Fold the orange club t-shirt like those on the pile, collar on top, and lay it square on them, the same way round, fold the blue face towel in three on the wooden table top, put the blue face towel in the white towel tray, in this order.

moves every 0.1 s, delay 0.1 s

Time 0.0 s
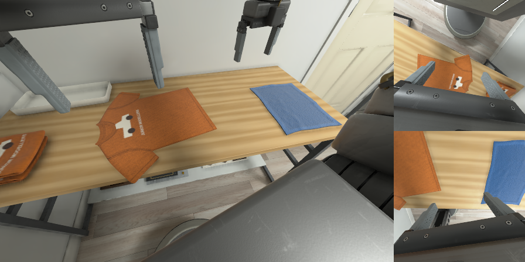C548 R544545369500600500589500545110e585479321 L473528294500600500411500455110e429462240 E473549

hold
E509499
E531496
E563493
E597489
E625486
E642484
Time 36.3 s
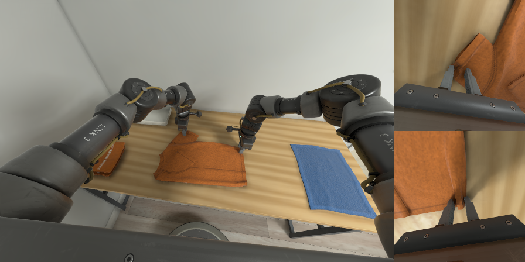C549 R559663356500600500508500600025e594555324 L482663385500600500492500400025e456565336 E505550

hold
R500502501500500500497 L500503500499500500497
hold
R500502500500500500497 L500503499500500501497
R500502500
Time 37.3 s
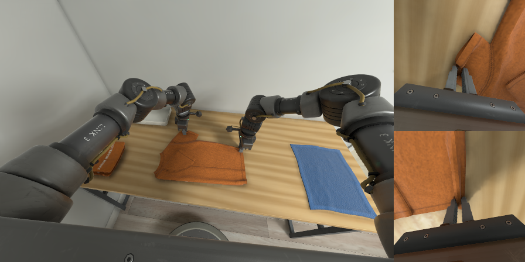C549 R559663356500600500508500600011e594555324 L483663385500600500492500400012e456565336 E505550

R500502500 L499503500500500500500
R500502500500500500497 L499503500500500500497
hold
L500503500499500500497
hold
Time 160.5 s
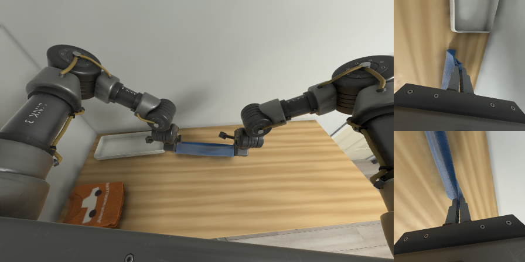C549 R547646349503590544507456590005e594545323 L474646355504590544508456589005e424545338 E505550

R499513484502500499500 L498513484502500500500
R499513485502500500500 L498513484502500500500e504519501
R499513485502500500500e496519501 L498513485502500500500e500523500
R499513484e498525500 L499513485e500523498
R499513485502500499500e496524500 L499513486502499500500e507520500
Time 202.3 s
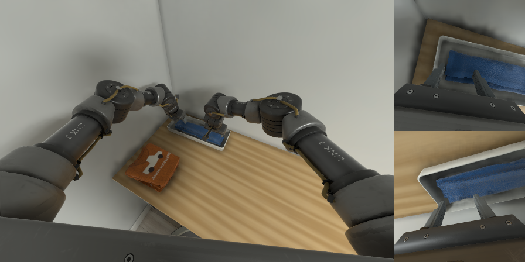C549 R529660384517592536410500544066e560568326 L474660410517592535590500456065e436566337 E505550

R502479491498497499500 L501479490498497500500
R504479490498497499500 L501479488498497500500
R505479488498497500500 L503479486
R506480486498498500500 L503480485498498500500
R508481485498498500500e516482501 L504481483498497500500
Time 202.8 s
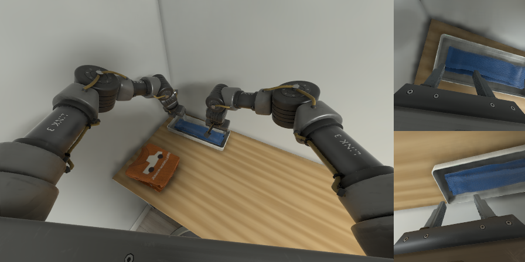C549 R530650379516593534408501540066e566560327 L475650405516593533592499460065e430556338 E505550

R509481484498498500500e516477501 L505481482498497499500
R511481484498497500500e515474501 L505482480498498499500
R512482482e515474499 L506482478498498500500
R513482481498498499500e514473498 L507481477498497500500
R515485478498498499500e516477497 L508485475498497500500
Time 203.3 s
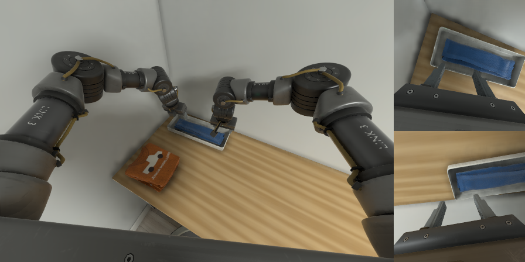C549 R535640371515594532407502536066e575549327 L477640396515594531593497464065e424547338 E505550

R516484478498497500500e516474496 L509484475498498500500
R517486477498497500500e520474494 L509486473498498500500
R518487476498497500500 L510487472498498500500
R519488475498498500500 L510488470498497500500
R519489477498498500500 L510490472
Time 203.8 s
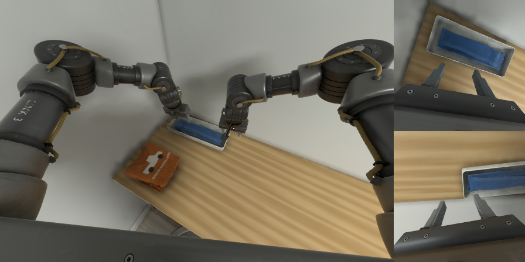C549 R543633360514594530405504531066e584537325 L481633383514595529595496468065e422541337 E505550

R517491479498498500500 L509491475499498500500
R513494484 L507494481
R509497488499499499500 L504497486499499500500
R505499494 L502498492
L501499497
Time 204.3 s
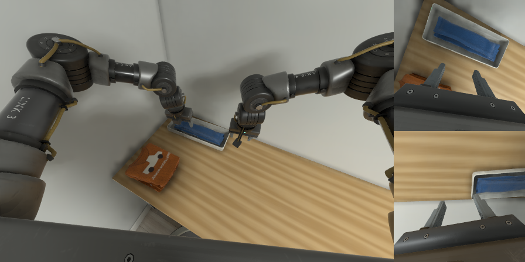C549 R550629351513595528404505529066e593533322 L485629372513595528596495471065e422538337 E505550

R500500500
hold
hold
hold
hold
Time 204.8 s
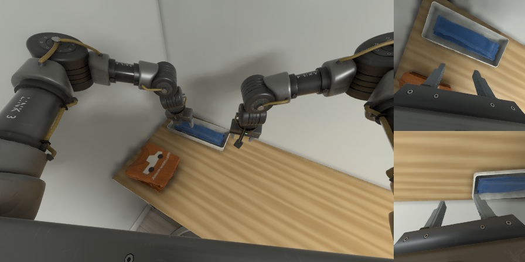C549 R551629350514595528404505528066e593533322 L486629371513595528596495472065e423538337 E505550

hold
hold
hold
hold
hold
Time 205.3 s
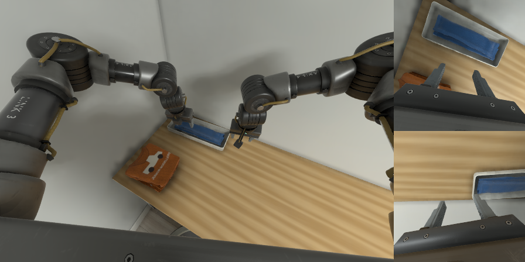C549 R551629350514595528404506528066e593533322 L486629371513595528596495472065e423538337 E505550

done
